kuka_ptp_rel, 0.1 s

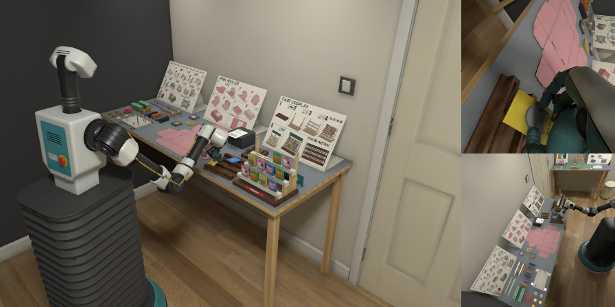R joints 35 17 92 47 -89 -72, 599 -258 854, 39 -10 -92, 29 96 1, 16, tips 18 25 106, 18 68 108, 6 45 64, -10 42 58, -22 42 52. Torso joints 295. Base. Camera -827 -1214 1798, 75 46 -47, 52 -85 0

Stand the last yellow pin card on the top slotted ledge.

PTP_REL {A1 -2.33, A2 0.00, A3 2.89, A4 -0.53, A5 2.70, A6 -1.84}
GRIP(0.8)
